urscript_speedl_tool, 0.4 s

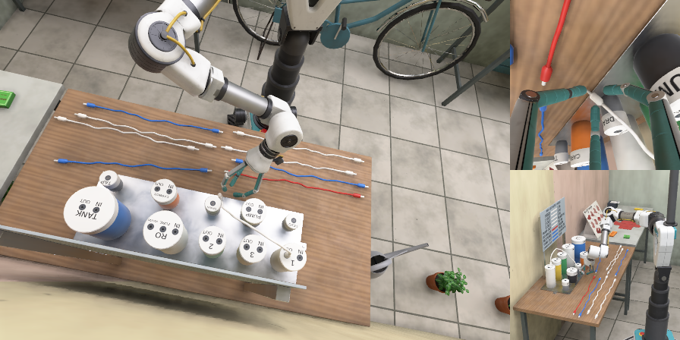R 31 862 285, -46 84 -30, -13 -40 -91, 30, tips 0 -22 200, 19 11 200, -18 11 199. Base. Camera 909, 12 92 38, 99 -13 0

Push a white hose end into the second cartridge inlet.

speedl(in_tool([-0.043, 0.025, 0.048, -0.03, 0.28, -0.17]), a=5)
rq_move(211)
set_thumb([0.000, 0.000, 0.000])
set_index([0.000, 0.000, 0.000])
set_middle([0.000, 0.000, 0.000])
set_base([0.000, 0.000, 0.000])
